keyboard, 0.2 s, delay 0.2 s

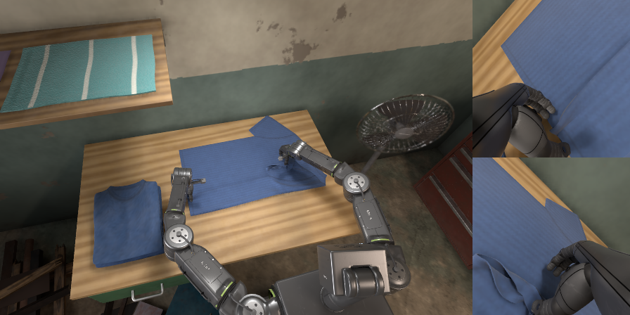R 263 1162 814, 1 100 -7, -22 7 97, 45, tips 13 11 104, 18 68 105, 3 68 105, -10 68 102, -23 70 92. L -182 1159 602, 9 91 -40, 20 -41 -89, 45, tips 12 -11 104, 17 -68 105, 3 -68 106, -10 -68 102, -23 -70 91. Base. Camera 1202, 2 82 58, 100 -2 0

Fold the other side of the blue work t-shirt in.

L> r1
